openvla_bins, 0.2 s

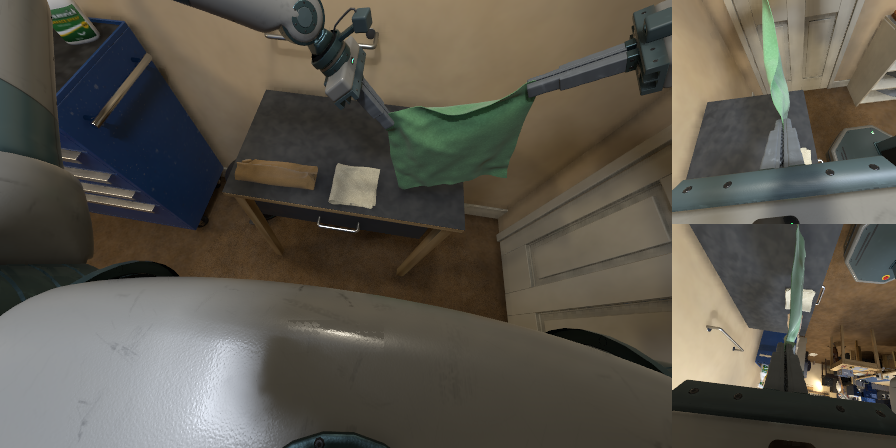R 365 -251 452, -73 4 69, -28 90 -34, 2. L 117 -236 563, 68 39 61, -15 90 -41, 2. Base. Camera 1472, 0 -41 -91

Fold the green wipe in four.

134 133 131 130 120 137 0 131 126 121 130 112 135 0 128 128 128
